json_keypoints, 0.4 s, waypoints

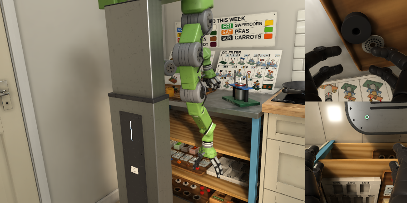R 211 -181 514, 0 0 -100, 0 100 0, 126, tips 18 -74 147, 18 74 147, -18 74 147, -18 -74 147. L 623 -6 880, 24 -9 -97, 36 93 0, 46, tips 18 31 132, 18 -31 130, -18 -31 130, -18 31 130. Base. Camera -904 -747 1247, 74 62 -25, 63 -77 -6
{"right": {"points": [211.5, -180.8, 633.6, 211.2, -253.9, 513.6, 211.2, -107.8, 513.6], "thumb": [18.4, -73.9, 146.7], "index": [18.4, 73.7, 146.7], "middle": [-18.4, 73.7, 146.7], "ring": [-18.4, -73.7, 146.7]}, "left": {"points": [594.3, 5.1, 995.8, 634.9, 25.3, 879.8, 611.4, -36.5, 879.7], "thumb": [18.4, 31.1, 131.5], "index": [18.4, -31.0, 130.3], "middle": [-18.4, -30.7, 130.2], "ring": [-18.4, 31.1, 130.5]}, "base": [0.0, 0.0, 0.000]}

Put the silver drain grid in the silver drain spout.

{"right": {"points": [211.2, -180.8, 633.7, 211.1, -253.9, 513.7, 211.1, -107.8, 513.7], "index": [18.4, 73.6, 146.7], "ring": [-18.4, -73.6, 146.7]}, "left": {"points": [593.2, 9.4, 1032.0, 620.6, 45.8, 916.1, 627.3, -20.3, 916.0], "thumb": [18.4, 31.2, 131.3], "index": [18.4, -30.8, 130.3], "middle": [-18.4, -30.5, 130.4], "ring": [-18.4, 31.0, 130.6]}, "base": [0.1, 0.0, 0.000]}
